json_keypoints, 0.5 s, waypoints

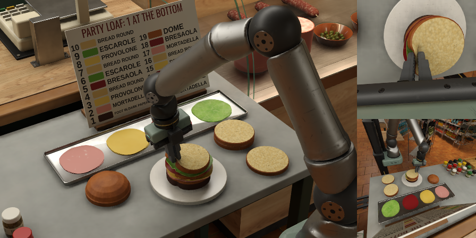R 191 -425 100, -17 0 -98, -98 1 17, 6. Camera 820 605 1070, -43 -69 -58, -84 53 -1
{"arm": {"points": [211.4, -425.2, 218.0, 203.3, -425.0, 97.6, 177.9, -424.9, 102.0]}}

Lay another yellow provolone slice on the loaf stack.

{"arm": {"points": [211.9, -425.1, 207.6, 222.5, -425.1, 83.8, 159.7, -424.7, 94.9]}}
